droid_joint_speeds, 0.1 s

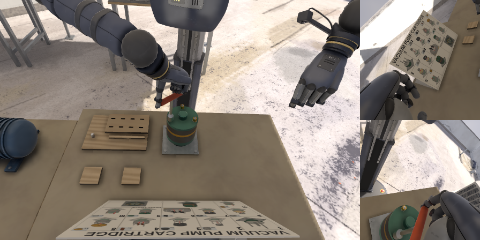R joints 89 15 -99 85 126 -73 -84, 427 38 1086, 1 1 -100, -82 57 -1, 61, tips 15 -5 125, 15 96 126, 6 45 63, -10 43 56, -22 42 51. L joints 39 102 -44 125 93 -43 3, 419 371 1150, 1 -1 -100, -91 42 -1, 15, tips 17 -26 106, 17 -68 108, 7 -44 74, -10 -40 66, -21 -39 59. Torso joints 841. Base. Camera 865 143 1490, -65 -11 -75, -23 97 6

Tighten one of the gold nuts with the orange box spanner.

[0.29, 0.40, -0.35, 0.65, -0.13, 1.20, 1.29, 0.53, 0.000, 0.000, 0.000, 0.000, 0.000, 0.000, 0.000, 0.000, 0.000, 0.000, 0.000, 0.000, 0.000, 0.000, 0.000, 0.02, 0.00, 0.02, -0.03, 0.07, -0.04, -0.05, 0.84, 0.000, 0.000, 0.000, 0.000, 0.000, 0.000, 0.000, 0.000, 0.000, 0.000, 0.000, 0.000, 0.000, 0.000, 0.000, -0.017, 0.000, 0.000, 0.00]
